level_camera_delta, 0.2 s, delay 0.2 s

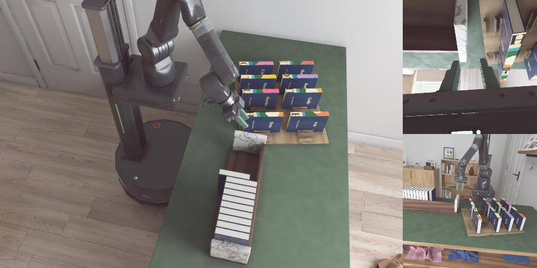R 167 1094 890, 58 80 -11, 12 5 99, 33. Base. Camera 1281, 0 80 60, 100 0 0

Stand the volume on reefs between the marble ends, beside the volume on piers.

R568506574503497530500 B500500500
